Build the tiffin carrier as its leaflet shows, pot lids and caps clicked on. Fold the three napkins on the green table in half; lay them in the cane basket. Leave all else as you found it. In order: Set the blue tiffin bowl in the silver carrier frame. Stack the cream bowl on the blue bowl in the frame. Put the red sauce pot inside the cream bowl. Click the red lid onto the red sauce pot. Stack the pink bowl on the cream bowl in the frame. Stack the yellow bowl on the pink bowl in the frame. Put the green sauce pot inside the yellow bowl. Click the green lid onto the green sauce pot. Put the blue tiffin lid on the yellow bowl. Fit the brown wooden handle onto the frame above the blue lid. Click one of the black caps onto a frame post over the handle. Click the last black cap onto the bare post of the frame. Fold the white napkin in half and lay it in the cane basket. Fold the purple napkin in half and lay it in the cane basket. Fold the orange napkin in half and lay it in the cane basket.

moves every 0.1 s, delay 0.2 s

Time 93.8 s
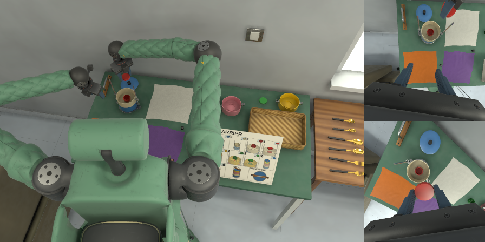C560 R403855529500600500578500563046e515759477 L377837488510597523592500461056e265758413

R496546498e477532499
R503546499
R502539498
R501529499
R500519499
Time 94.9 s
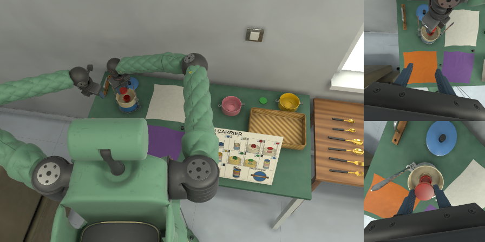C560 R396885528500600500578500562046e502777477 L377837488510597523592500461056e265758414

R502498498
R503498498
hold
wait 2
R502503499
R502509499
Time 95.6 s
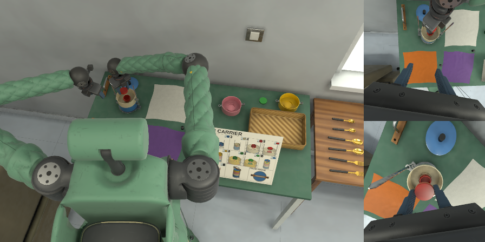C560 R397885528500600500578500562046e502777477 L377837488510597523592500461056e265758414

R503515499
R503519499
R503521499
R502519500
R501515499
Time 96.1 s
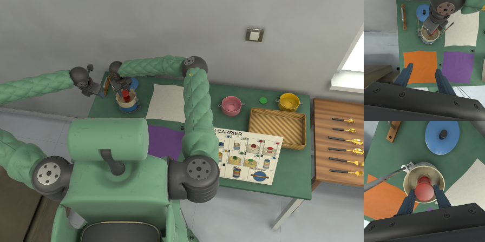C560 R398892528500600499578500562046e501781476 L377837488510597523592500461056e265758414

R500511499
R501505499
hold
hold
hold
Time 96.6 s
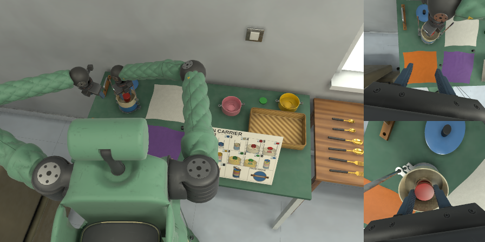C560 R398899528500600500578500562046e500787475 L377837488510597523592500461056e265758414

R501499499500500500490
R500500499
R500501498
R501502498
R502503499
R501502499
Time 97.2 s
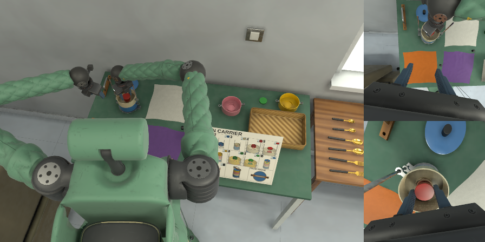C560 R398900528500600499578500562045e499787475 L377837488510597523592500461056e265758414

R501501499
R501500499
hold
hold
hold
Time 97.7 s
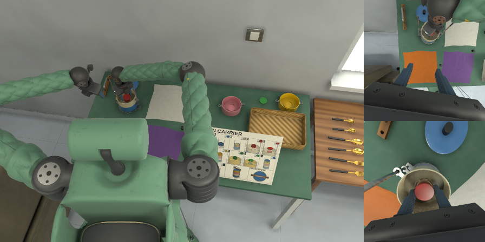C560 R398902528500600499578500562045e499788475 L377837488510597523592500461056e265758414

R501500499
R501501499
R501503499
R501504499
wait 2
R502506498
R502507498
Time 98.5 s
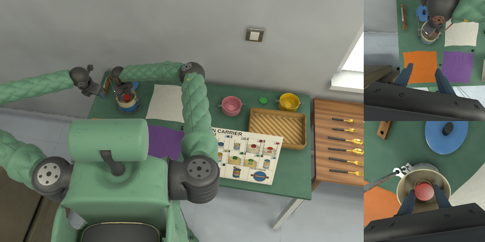C560 R398902528500600500578500562045e498789475 L377837488510597523592500461056e265758414

R502508498
R501509499
hold
hold
hold
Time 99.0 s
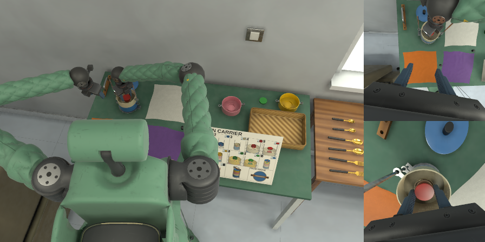C560 R398902528500600499578500562045e498789475 L377837488510597523592500461056e265758414

R502510498
R502511498
R502512498
R502511498
hold
hold
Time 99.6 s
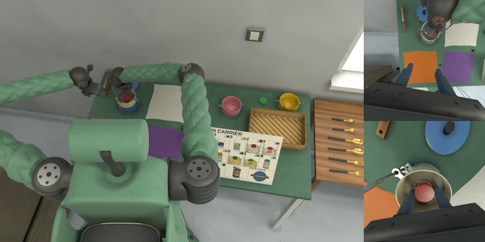C560 R398904528500600500578500562046e498790475 L377837488510597523592500461056e265758414

hold
R502507498
R502505498
R502503498
R502500498
R502498498
R502495498
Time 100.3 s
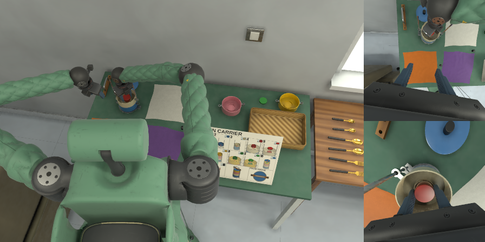C560 R398904528500600500578500562045e498790475 L377837488510597523592500461056e265758414

R501494498
R501494498
R501496498
hold
R501498499
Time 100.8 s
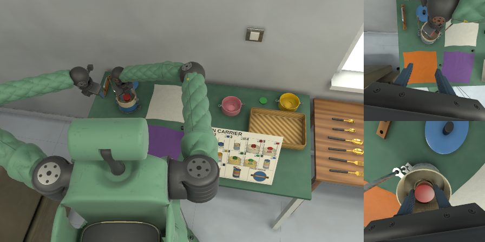C560 R398903528500600499578500562045e499789475 L377837488510597523592500461056e265758414

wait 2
R501500499
R501501498
R501502498
R501502499
R501502499
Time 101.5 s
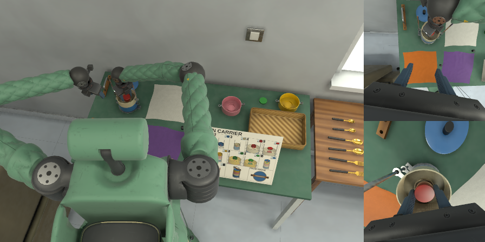C560 R398903528500600499578500562045e499789475 L377837488510597523592500461056e265758414

hold
hold
R501501499501500500512
R501501498
R501501498
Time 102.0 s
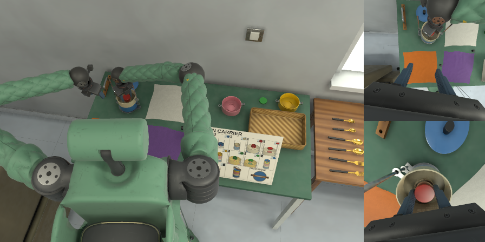C560 R398903528500600499578500562045e498790475 L377837488510597523592500461056e265758414

hold
hold
hold
hold
hold
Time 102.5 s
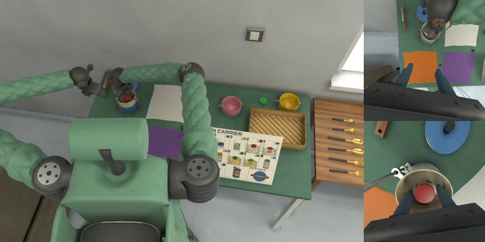C560 R398904528500600500578500562057e498790475 L377837488510597523592500461056e265758414

hold
R501498499500500501497
hold
R501499499500500500500
hold
R501498499500500500497
hold
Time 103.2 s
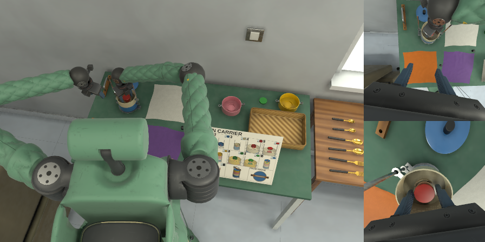C560 R398904528500600500578500562054e499790475 L377837488510597523592500461056e265758414

R501498499500500500497
hold
R501498499500500500497
hold
R501498498500500500497
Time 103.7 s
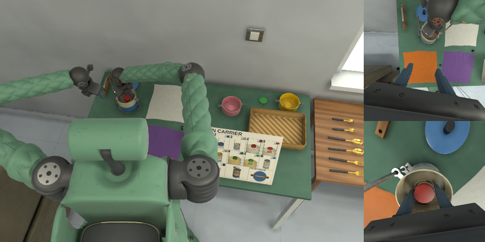C560 R398904528500600500578500562048e498790475 L377837488510597523592500461056e265758414

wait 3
R501499499
hold
R500499500
hold
hold
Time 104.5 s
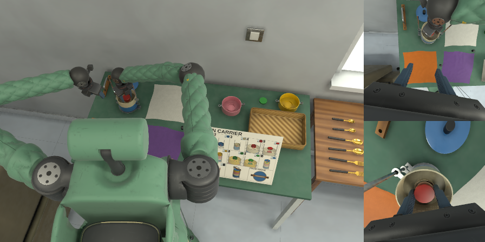C560 R398904528500600499578500562046e498790475 L377837488510597523592500461056e265758414

hold
R501500499501500500511
hold
R501499499500500500500
hold
hold
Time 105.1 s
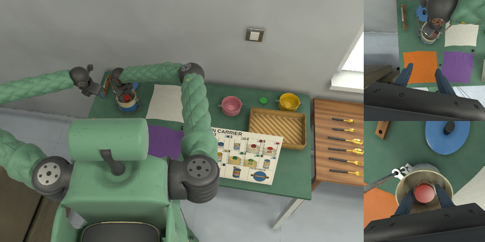C560 R398904528500600500578500562054e498790475 L377837488510597523592500461056e265758414

R501498498
hold
hold
hold
R501491499
R501481499
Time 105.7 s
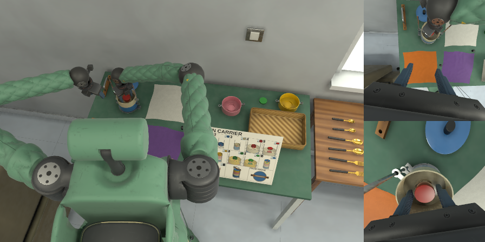C560 R397904528500600500578500562057e498790475 L377837488510597523592500461056e265758414

R501469499
R501461499
R501452499e500476504
R501446499
R501445499
